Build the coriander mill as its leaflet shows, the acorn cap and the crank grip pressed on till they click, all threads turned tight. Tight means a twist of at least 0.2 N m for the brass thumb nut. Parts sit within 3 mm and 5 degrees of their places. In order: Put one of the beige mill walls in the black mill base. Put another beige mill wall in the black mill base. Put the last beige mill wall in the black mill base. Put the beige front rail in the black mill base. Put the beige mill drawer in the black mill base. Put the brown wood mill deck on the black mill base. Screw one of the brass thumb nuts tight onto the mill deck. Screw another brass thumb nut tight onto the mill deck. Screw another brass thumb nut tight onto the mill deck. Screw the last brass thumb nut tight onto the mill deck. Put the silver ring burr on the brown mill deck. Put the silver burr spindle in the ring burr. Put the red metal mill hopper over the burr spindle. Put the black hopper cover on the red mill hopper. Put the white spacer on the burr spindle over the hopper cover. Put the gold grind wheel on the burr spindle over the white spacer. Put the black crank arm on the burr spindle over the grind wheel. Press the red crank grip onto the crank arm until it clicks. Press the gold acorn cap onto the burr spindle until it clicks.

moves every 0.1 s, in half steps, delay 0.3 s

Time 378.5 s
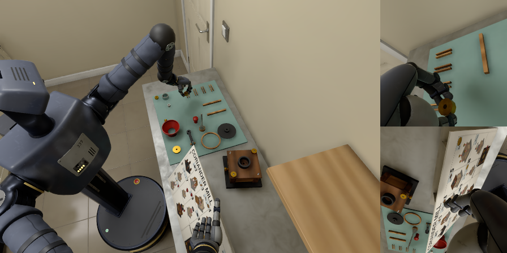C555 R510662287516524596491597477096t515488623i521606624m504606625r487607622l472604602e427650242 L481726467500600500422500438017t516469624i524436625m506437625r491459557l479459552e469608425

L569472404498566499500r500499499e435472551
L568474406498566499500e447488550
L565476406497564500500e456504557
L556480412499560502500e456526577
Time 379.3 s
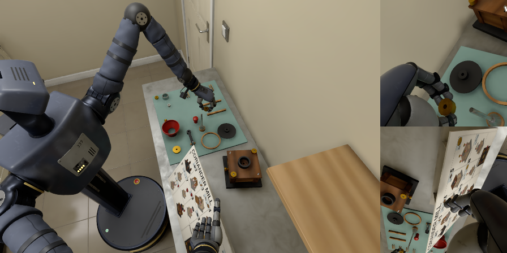C555 R510662286516524596491597477096t515488623i521606624m504606625r487607622l472604602e427649242 L509714426499600500404499528017t516469624i524436625m506437625r490458556l478458551e448596439

L532492439500542500500e516614532
L522496449500532500500e517604518
L517498455498530499500e517630511
L519496462498532499500e519670495
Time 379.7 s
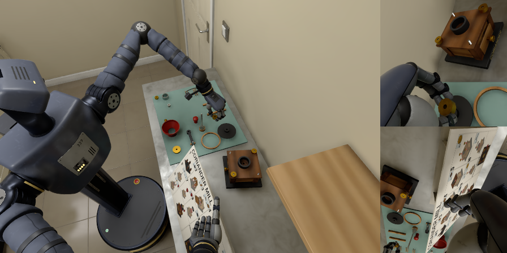C555 R510662288516524596491597477096t515488623i521606624m504606625r487607622l472604602e427650242 L519711411500600500424500564017t516469624i524436625m506437625r490458556l478458551e440626464

L523498460500536500500
L525502451499540502500e553652435
L527500435500546500500e568604419
L529502424503554500500e578566409
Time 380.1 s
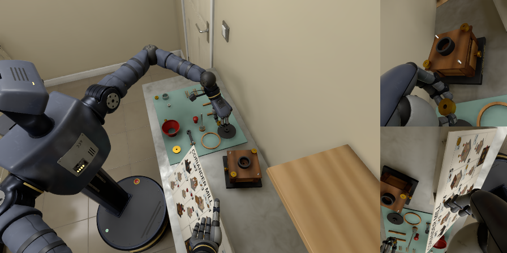C555 R510662287516524596491597477096t515488623i521606624m504606625r487607622l472604602e427650242 L524710401500600500441500581017t516469624i524436625m506437625r490458556l478458551e444655465

L529506416503562500500e585540399
L528512418500566500500
L523518427500562500500
L515530441500550500500
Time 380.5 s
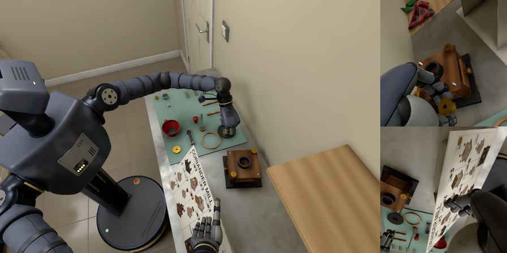C555 R510662287516524596491597477096t515488623i521606624m504606625r487607622l472604602e427650242 L530711387500600500476500597017t516469624i524436625m506437625r490458556l478458551e457681449

L509536459498536499500
L503536480500518497500
L499528494501506498500
L499514502
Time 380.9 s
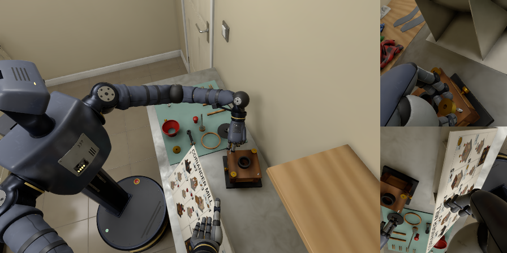C555 R510662287516524596491597477096t515488623i521606624m504606625r487607622l472604602e427650242 L535716372499600500518500598017t516469624i524436625m506437625r490458556l478458551e472684428

L500504503
hold
hold
L498500499
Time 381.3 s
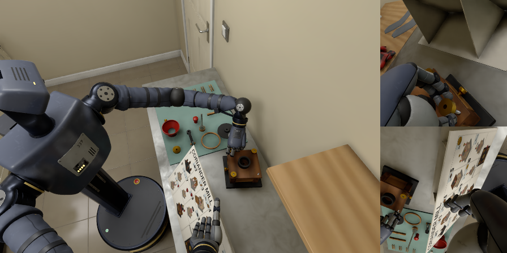C555 R510662287516524596491597477096t515488623i521606624m504606625r487607622l472604602e427650242 L535721371500600500524500597017t516469624i524436625m506437625r490458556l478458551e474685423

L499504502500500503500
L500508503
L502510501t502483495i498509497m499508497r500499500
L500512500
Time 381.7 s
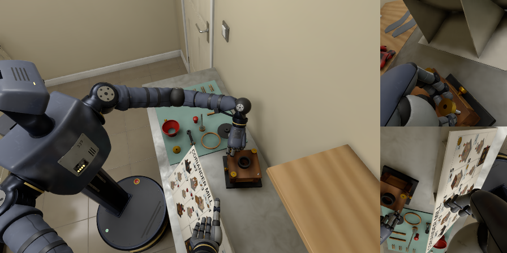C555 R510662287516524596491597477096t515488623i521606624m504606625r487607622l472604602e427650242 L535722371500600500523500597017t516469624i524436625m506437625r490458556l478458551e474685423

L499512502
L499510502
L500510500
L500512500
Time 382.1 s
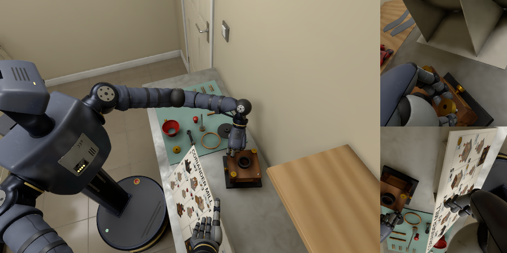C555 R510662287516524596491597477096t515488623i521606624m504606625r487607622l472604602e427650242 L535724371499600500523500597017t516469624i524436625m506438625r490457556l478458551e474686423

L500508500
L500504500
hold
hold
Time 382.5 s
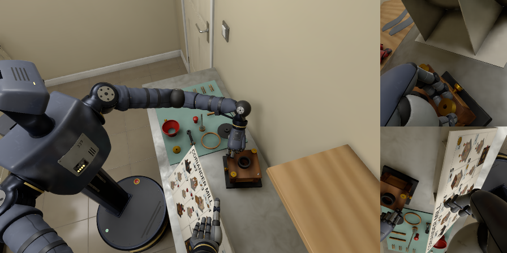C555 R510662287516524596491597477096t515488623i521606624m504606625r487607622l472604602e427650242 L535726371499600500523500597017t517469624i524436625m506438625r490457556l478458551e473687423

Lt501484495m500507498
L498498499t500492498i499505499m500503499
Lt500501500i500499500m500499500
Lt500502500i500498500m500498500
L503498500t500503500i500497500m500497500
L523498503t500503500i500496500m500496500
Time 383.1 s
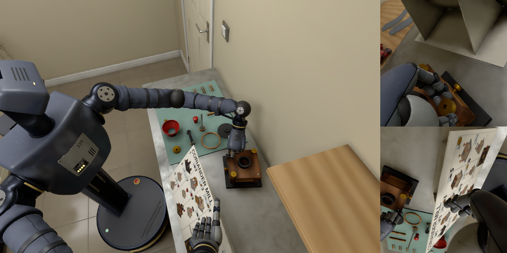C555 R510662287516524596491597477096t515488623i521606624m504606625r487607622l472604602e427650242 L535727371499600500523500597018t517469624i524436625m506437625r490457556l478458551e473687423

L535500510t500505500i500495500m500495500r500501502l500501502
L489502517t499504500i500497500r500503504l500501503
L435500518r500502506l501502506
L438500498501500498500m501499500r500501504l500500504
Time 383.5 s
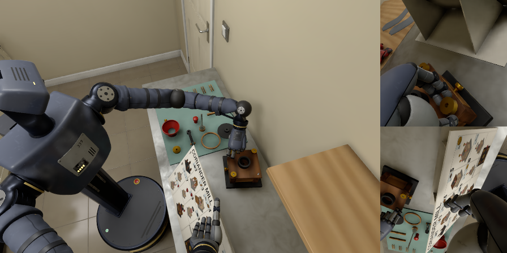C555 R510662287516524596491597477096t515488623i521606624m504606625r487607622l472604602e428650242 L537726371499600500523500597025t516473625i524431626m506434625r490457556l478458551e474686421

L478498473t499500500i500502500r500500502l500501502
L528500464i500502500r500500502l500500502
L564502473499500502500i500502500
L558502504r500500502
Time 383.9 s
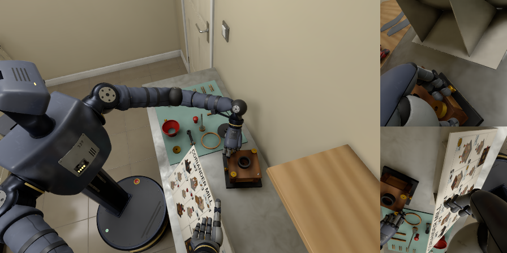C555 R510662287516524596491597477096t515488623i521606624m504606625r487607622l472604602e428650242 L531726373500600501523499597033t516476625i524428626m506429626r490459562l479460556e470688427

L525500530r500500502l500500502
L469498540r500500502
L425496528e449524582
L436500498r500500501e464516553
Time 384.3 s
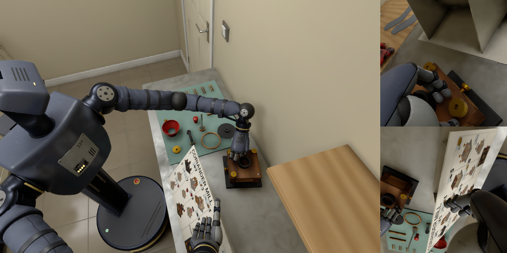C555 R510662286516524596491597477096t515488623i521606624m504606625r487607622l472604602e427650242 L540727368499600500523500597032t515477625i524430626m507430625r490459563l478460558e476685417

L479500469l501501501
L531502460
L562502475
L558500504
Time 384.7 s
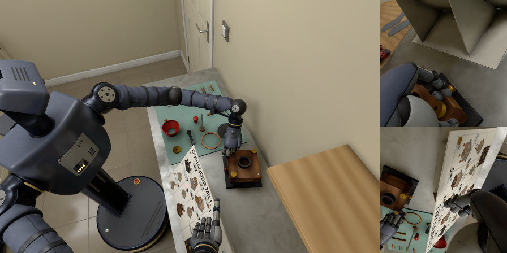C555 R510661287516524596491597477096t515488623i521606624m504606625r487607622l472604602e427650242 L530726373500600500523500597032t515476625i524430626m507429626r490459565l478460559e470688428

L528500529t497496499
L469498540t499499500
L425496528
L436500498
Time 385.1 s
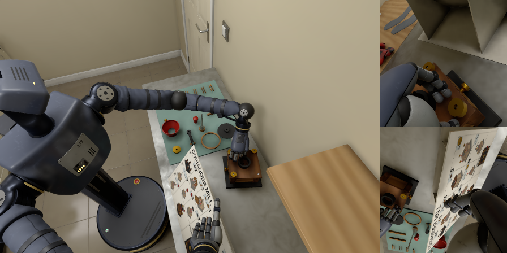C555 R510662286516524596491597477096t515488623i521606624m504606625r487607622l472604602e427650242 L539727368499600500523500597032t515477625i524430626m507430625r490460566l479461560e476685417

L479500469
L532502462
L562502475
L558500504
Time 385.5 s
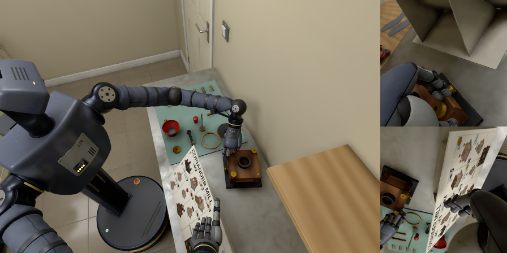C555 R510662287516524596491597477096t515488623i521606624m504606625r487607622l472604602e427650242 L530726373500600500523500597032t515476625i524430626m507429626r490460566l479461560e470688428

L526500528t498497499
L469498540
L425498528
L436500498
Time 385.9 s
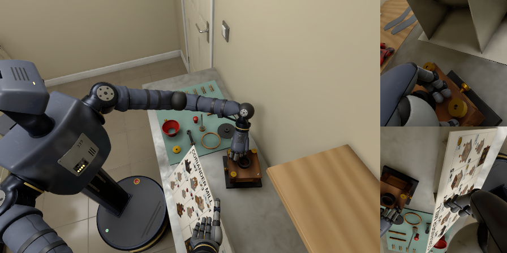C555 R510662286516524596491597477096t515488623i521606624m504606625r487607622l472604602e427649242 L540727368499600500523500597032t515477625i524430626m507430625r490460566l479461560e476685417

L479500469
L532500462
L564502476
L558500504t498499500
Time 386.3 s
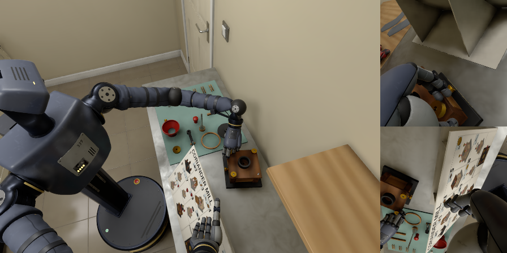C555 R510662287516524596491597477096t515488623i521606624m504606625r487607622l472604602e427650242 L530727373500600500523500597032t515476624i524430626m507429626r490460566l479461560e469689427

L526500528
L468500538e474508553
L424498527
L436500498
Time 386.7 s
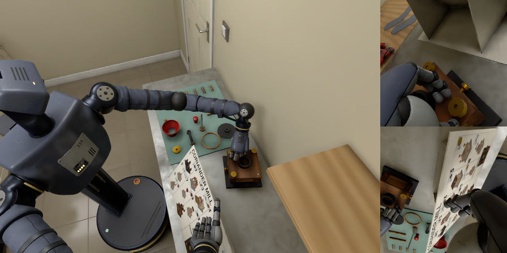C555 R510662286516524596491597477096t515488623i521606624m504606625r487607622l472604602e427649242 L540727369499600500523500597032t515477624i524430626m507430625r490460566l479461560e476685417

L480500470
L532500462
L564502473
L558500504
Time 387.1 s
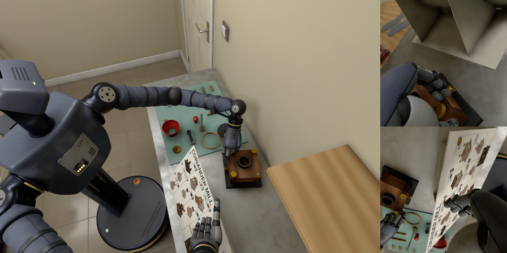C555 R510662287516524596491597477096t515488623i521606624m504606625r487607622l472604602e427650242 L530727373500600500523500597032t515476624i524430626m507429626r490460566l479461560e470688428

L525500530
L469498540
L426498531
L437500520
